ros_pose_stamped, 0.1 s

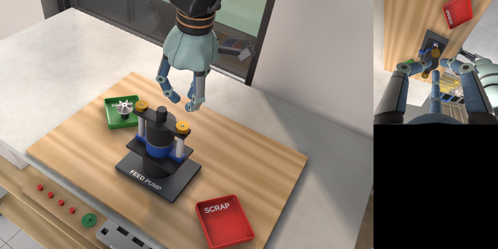R 437 -223 271, 1 0 -100, -97 24 -1, 20, tips 0 -18 147, 16 9 147, -16 9 146. Camera -19 -392 689, 67 24 -71, 41 -91 9
pose: {position: {x: 0.4366, y: -0.2230, z: 0.2715}, orientation: {x: -0.616, y: 0.788, z: -0.001, w: 0.004}}
gripper: {position: 0.0204}
thumb: {thumb_x: 0.0000, thumb_y: -0.0181, thumb_z: 0.1466}
index: {index_x: 0.0161, index_y: 0.0090, index_z: 0.1467}
middle: {middle_x: -0.0157, middle_y: 0.0091, middle_z: 0.1464}

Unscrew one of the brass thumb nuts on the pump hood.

pose: {position: {x: 0.4366, y: -0.2230, z: 0.2644}, orientation: {x: -0.617, y: 0.787, z: -0.001, w: 0.003}}
gripper: {position: 0.0120}
thumb: {thumb_x: 0.0000, thumb_y: -0.0130, thumb_z: 0.1447}
index: {index_x: 0.0100, index_y: 0.0060, index_z: 0.1442}
middle: {middle_x: -0.0107, middle_y: 0.0061, middle_z: 0.1439}
